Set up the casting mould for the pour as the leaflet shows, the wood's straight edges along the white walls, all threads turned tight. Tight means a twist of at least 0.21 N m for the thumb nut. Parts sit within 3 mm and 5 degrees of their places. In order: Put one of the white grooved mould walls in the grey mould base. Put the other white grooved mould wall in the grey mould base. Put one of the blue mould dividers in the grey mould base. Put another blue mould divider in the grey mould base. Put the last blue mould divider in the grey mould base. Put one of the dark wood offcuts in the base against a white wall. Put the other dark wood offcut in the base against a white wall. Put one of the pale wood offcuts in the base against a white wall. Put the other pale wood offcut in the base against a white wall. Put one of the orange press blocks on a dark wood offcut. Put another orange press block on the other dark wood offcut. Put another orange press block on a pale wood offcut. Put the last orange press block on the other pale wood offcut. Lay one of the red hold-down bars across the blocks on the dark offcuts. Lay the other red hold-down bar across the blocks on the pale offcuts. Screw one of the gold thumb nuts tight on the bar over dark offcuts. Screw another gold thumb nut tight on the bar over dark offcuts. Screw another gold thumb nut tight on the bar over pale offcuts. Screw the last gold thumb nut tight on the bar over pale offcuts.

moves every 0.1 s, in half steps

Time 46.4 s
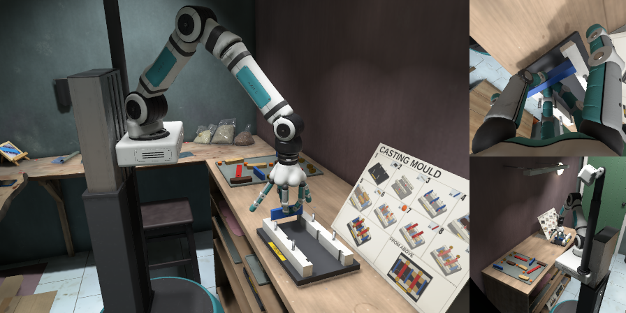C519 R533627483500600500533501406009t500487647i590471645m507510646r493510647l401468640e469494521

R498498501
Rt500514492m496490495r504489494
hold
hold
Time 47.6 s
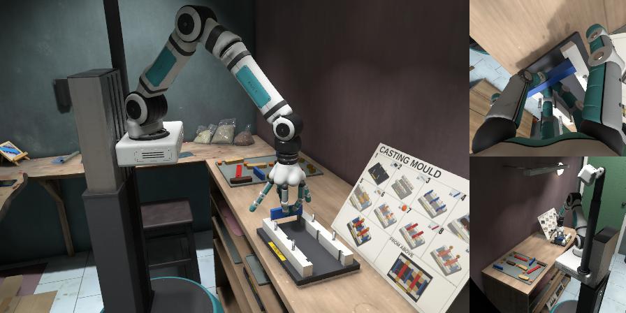C519 R533627484500600498534498406009t500487647i590471645m507510646r493510647l401468640e469494521

R496502501485500495500
R496504506480500492500
R496506506483500493500
R497506503
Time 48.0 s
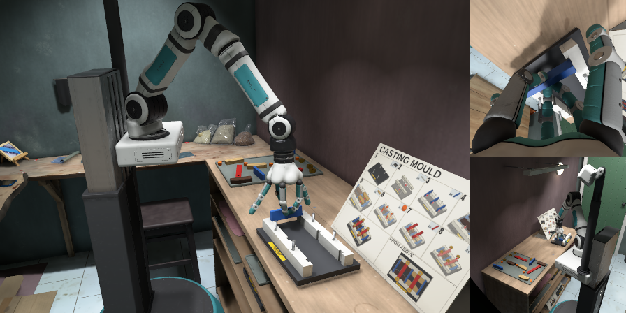C519 R532629484504599487533486407009t500487647i590471645m507510646r493509646l401468640e468492525

R498504501
R498504501
R497504503
R496504506t500515491m498491495r503490494
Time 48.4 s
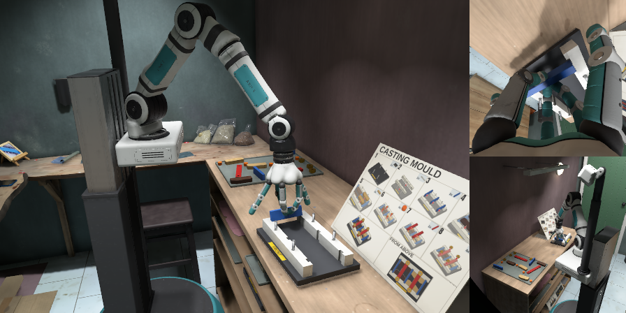C519 R532629484504599486533485407009t500486647i590471645m507509645r493509646l401468640e468492525

R496504506
R497500503502500499500
R496500501507500502500
R499502496515500505500
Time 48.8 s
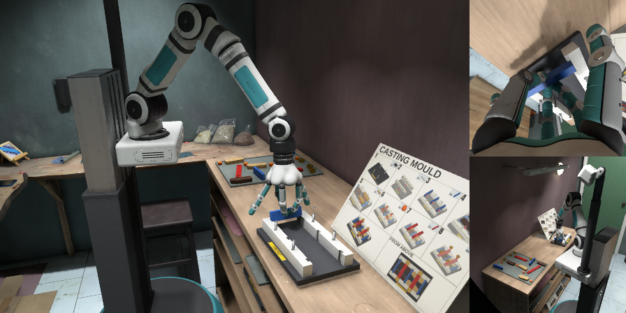C519 R532630485504599490533489406009t500487647i590471645m507510646r493509646l401468640e468492525

R500504494520500508500
R501506491522500507500
R502504493517500507500
hold
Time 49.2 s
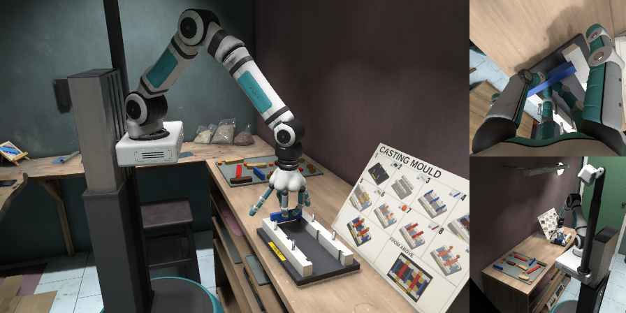C519 R532631484499600503534503406009t500487647i590471645m507510646r493509646l401468640e471497520

R499498498502500499500m498491496r502489495
hold
hold
R498506501
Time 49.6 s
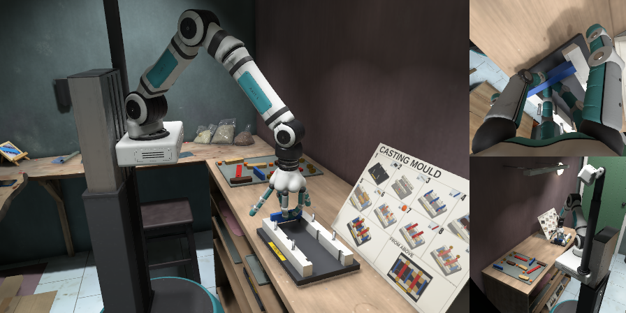C519 R533631483499600504534504406009t500487647i590471645m507510646r493510647l401468640e471497519

R498516501
R497520499
R499518498
R498514501
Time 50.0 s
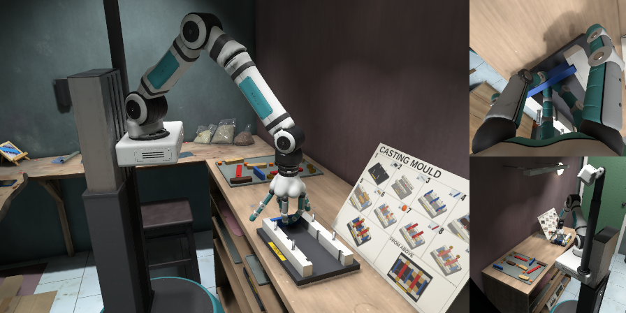C519 R532636483499600504534504406009t500487647i590471645m507510646r493510647l401468640e473499518

R498508501
hold
hold
R498502501t500508496m499495498r501494498
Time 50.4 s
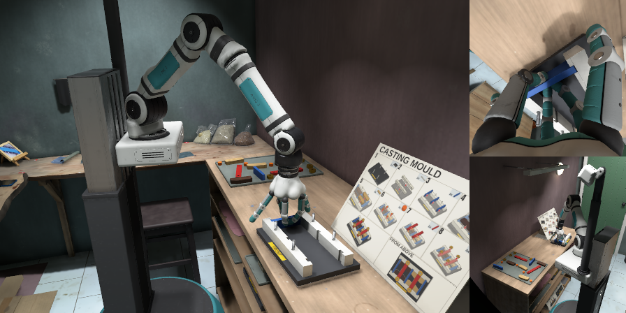C519 R532636483499600503534504406009t500487647i590471645m507510646r493510647l401468640e473500518

Rt500499500m500499500r500499500
R498500501m500501500r500501500
Rm501501500r499501500
Rt500500499
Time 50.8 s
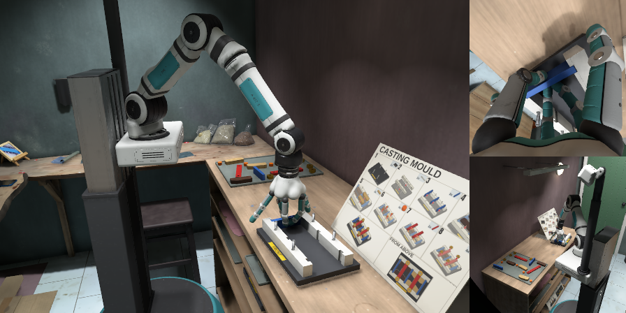C519 R533636483499600503534504406012t500485647i590471645m508511646r492511647l401468640e473500518

R498500501t500499500m501501500r499501500
Rt500496500m503503500r497503500
Rt500496500
Rt500498500i505498497m502502500l497499498
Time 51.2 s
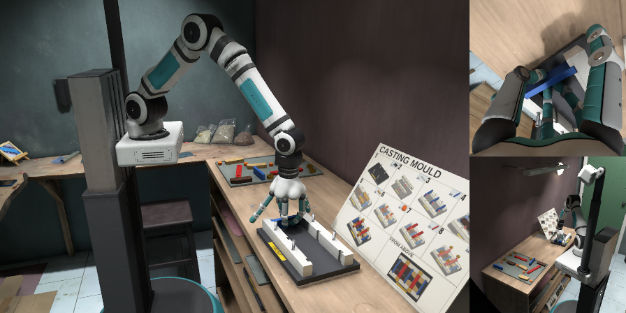C519 R533637483499600503534504406018t500482647i590471645m510513646r490513647l401468640e473500518

Ri513496493l494498495
Ri513496492l495498496
Ri513496491l491497492
Ri511496491l490497492
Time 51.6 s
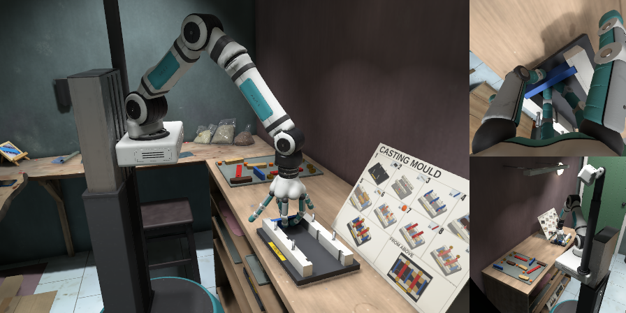C519 R533637483499600503534504406020t500481647i605466636m510514646r489514647l396466637e473500518

Rl492497493
R498480501i506498495l495498496
R498450501l496499496
R495432523500498500500
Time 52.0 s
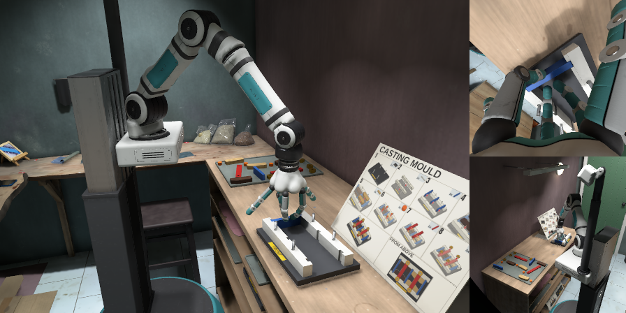C519 R533630484499600503534503406020t500482647i612464630m510514646r489514647l390465632e471497519

R489436563500496500500l496499497
R484450599498486501500m501501500r500501499
R481468619498470501500
R481484626500456500500r500501500
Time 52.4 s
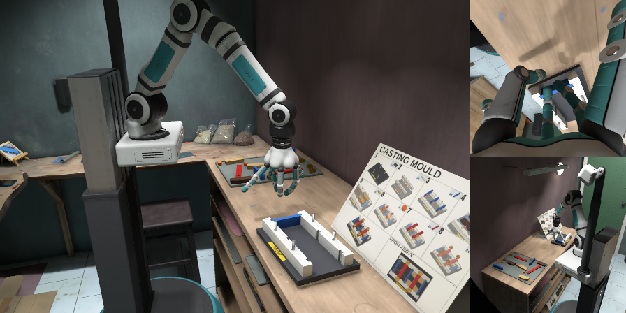C519 R530621503499600502545502411021t500482647i612464630m511515646r489515646l388464630e464487531

R480492628500448500500
R479498626500444500500
R479500626502442499500
R481502626502440499500l498499498
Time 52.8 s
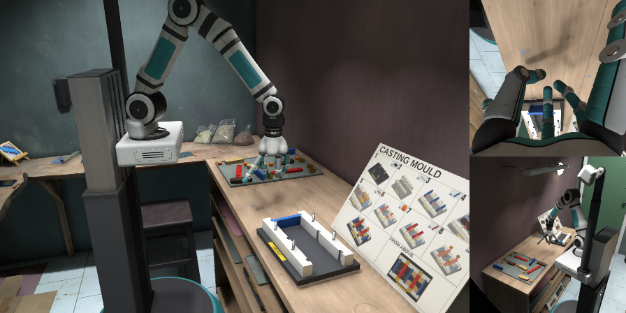C519 R526620534498600500581502441022t500482647i612464630m511515646r489515647l389464631e460482544

R479504626502436499500
R479508626502436499500
R481510626502436499500l500500499
R483514625502438499500
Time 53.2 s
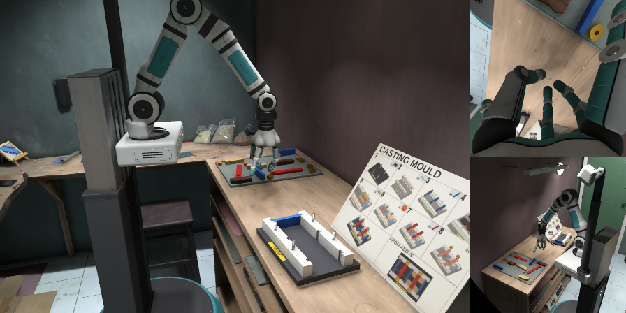C519 R522622562499600499599501486022t500481647i612464630m511515646r489515647l388464630e459481555

R481518626502442499500
R480524622502446499500
R482530615502450499500l500500501
R485536595504462499500
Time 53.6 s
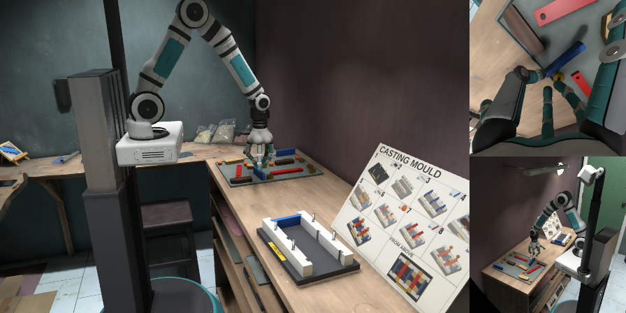C519 R519628589500600499597501526022t500481647i612464630m511515646r489515647l387463629e461483567

R491542563504476499500l500500501
R494534532502486499500
R497516510
R500502500l499500499
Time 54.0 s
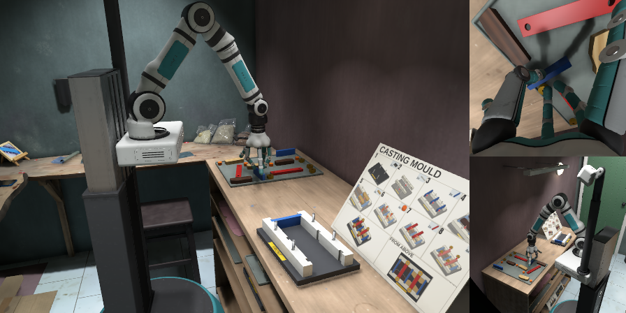C519 R518634595500600499594500534022t500481647i612464630m511515646r489515647l389464631e465487573

hold
Rl498499498
hold
hold
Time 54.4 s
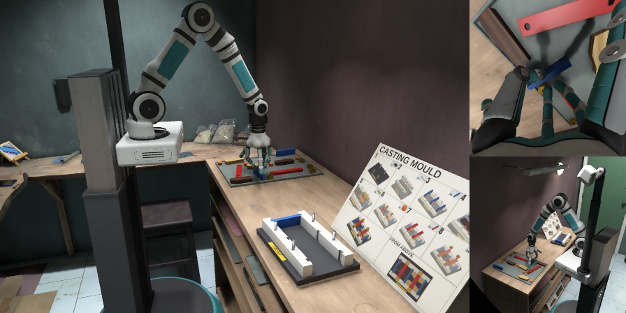C519 R518634595500600500594500534022t500481647i612464630m511515646r489515647l388464630e465487573

R498498494
hold
hold
hold
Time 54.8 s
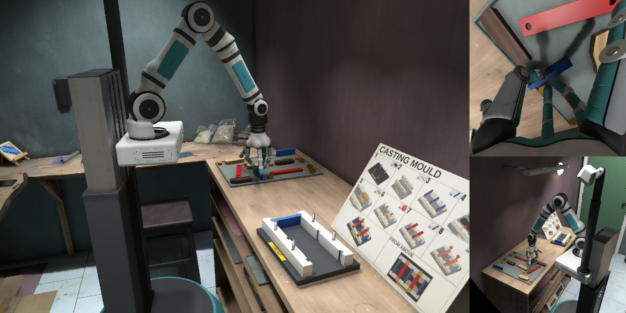C519 R518634595500600500594500534022t500481647i612464630m511515646r489515647l387463629e465487572

R502504499
R502508499
R502514499
R499518498
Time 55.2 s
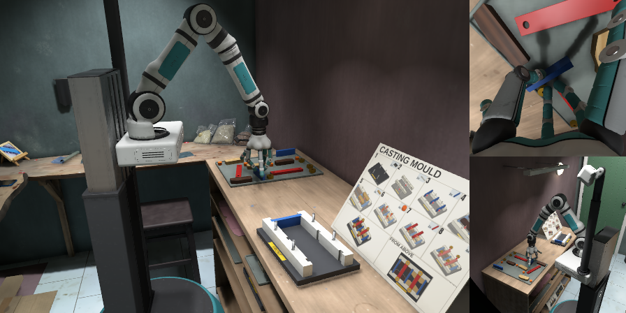C519 R519637595500600500594500534022t500481647i612464630m511515646r489515647l387463629e467489573

R497520497
R497518499502498499500
R499510498
hold
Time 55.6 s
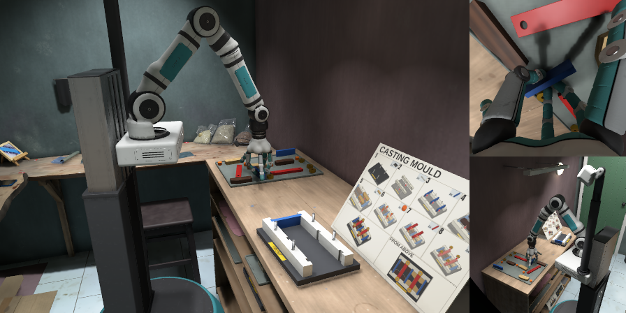C519 R519641595500600500594500535022t500481647i612464630m511515646r489515647l387463629e469491574

hold
Rt500503500m499499500r501498500
Rt500506500m497497500r503496500
Rr503495499
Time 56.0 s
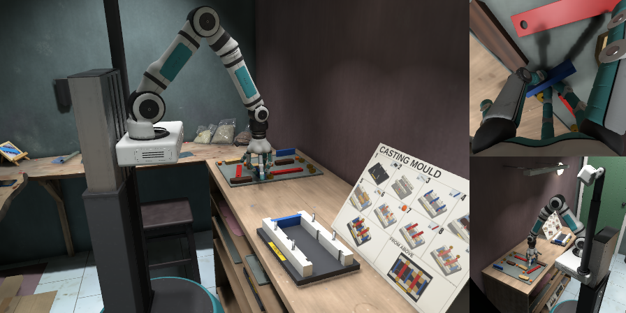C519 R519640595500600500594500535016t500485647i612464630m510514647r491513647l387463629e469491574

Rt500506499m497496500r503495499
Rt500501499m497496500r501499500
Rt500502499m500499500
Rt500507496i499500501m497496497r503495497l502501501
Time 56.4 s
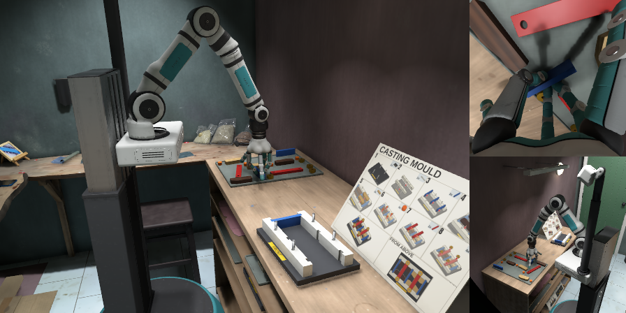C519 R519640595500600500594500535013t500486647i612464630m508512647r491512647l387463629e469491574

Rt500512493i495502505m495493494r506492494l505502504
Rt500515492i494502505m493491493r507489493l506502505
Rt500514492i494502505m494491494l506502505
Rt500513493i494502505l506502505
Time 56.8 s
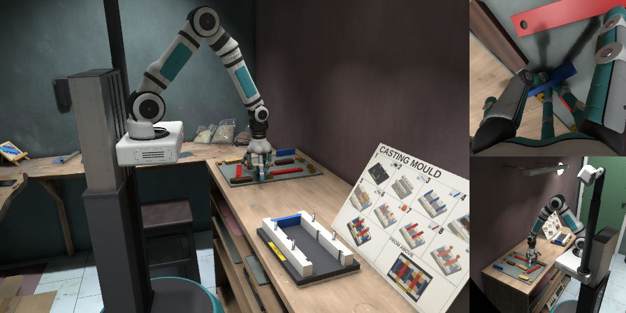C519 R519640595500600500594500535010t500488646i606466635m507512646r493511646l394466634e469491574

Ri494502505l506502505
Ri494502504m495491495l506502504
R499494496i495502504l506502504
R500470487i496501502l507502504
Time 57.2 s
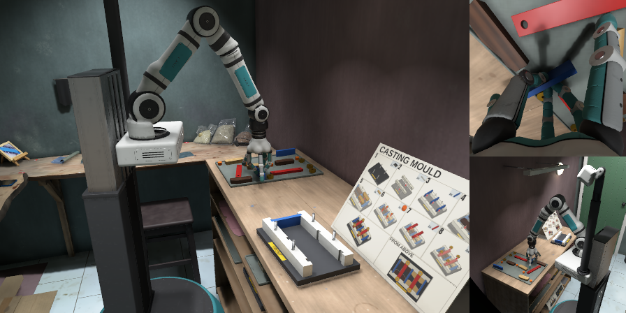C519 R519640595500600500594500535010t500488647i600468640m507512646r493511646l401468640e469491574

R503446471i496501503l507502504
R509438437500490500500i498500501l507502504
R515442405500480500500i498501501r505489493l507502503
R519450387500472500500i501500499m496490494
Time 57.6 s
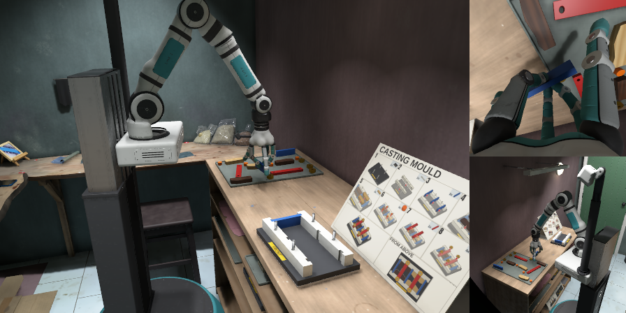C519 R521627579500600501590499544010t500488647i594470644m507511646r493511646l409470644e462484565

R522460382498464501500
R521470380497458499500
R520474378497456499500
R519476374498454501500
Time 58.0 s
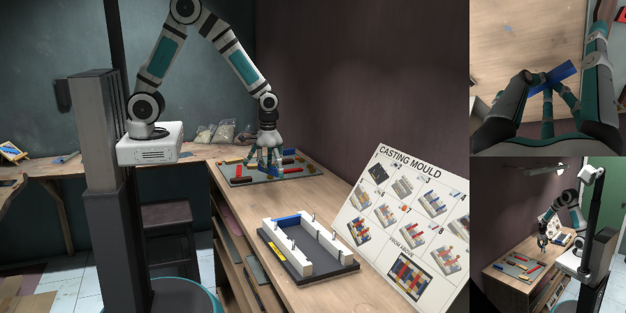C519 R526620553500600501572499570010t500488647i594470644m508511646r493511646l411471645e459481553

R521480374498450501500
R521484374497448499500
R523486375497448499500
R521488374498448501500
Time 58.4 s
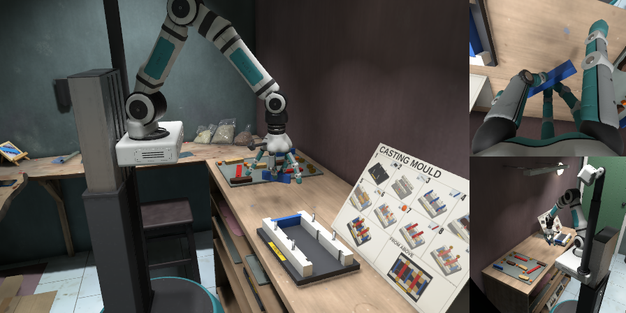C519 R530617529500600501544499590010t500488647i594470644m508511646r493511646l411471645e460482543

R521490374498448501500
R521492374497450499500
R521494376497450499500m497491495r503490495
R521496376497452499500
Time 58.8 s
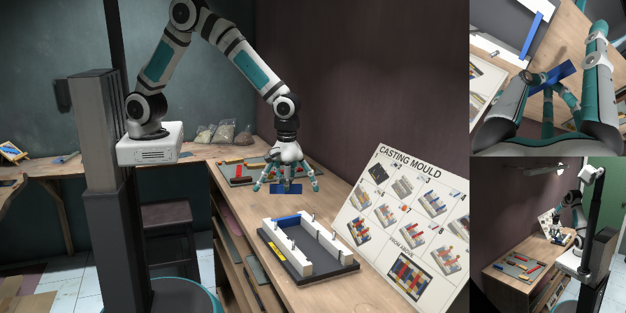C519 R535616498500600501502499600009t500488647i594470644m507511645r493511646l411471645e463486532

R521498376497456499500
R521502376498460501500
R520508378500464500500
R518518385499470498500
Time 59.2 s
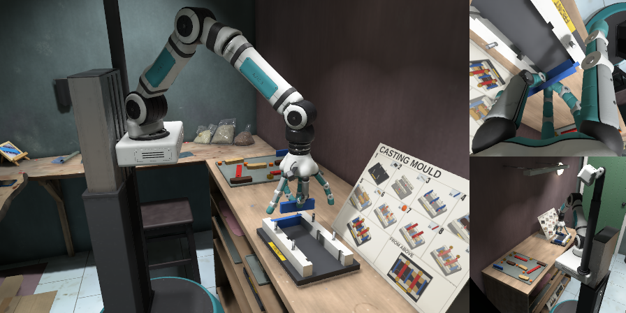C519 R539617471500600501473499596009t500488647i595470644m507511645r493511646l411471645e469495518

R516528397497480499500t500514492r502489495
R509542437497490499500
R503550478
R498532501
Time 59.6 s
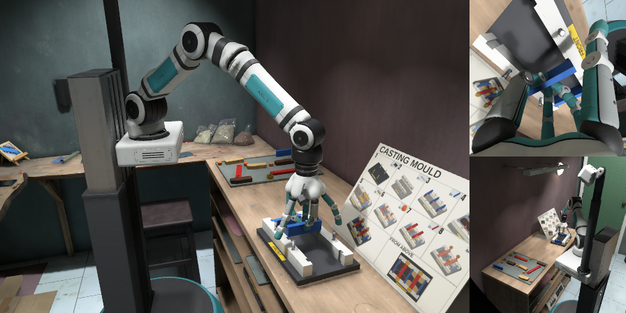C519 R541627459500600501466499594009t500488647i595470644m507511645r493510646l411471645e474506509

R497510503m498491495
hold
R499498503
hold
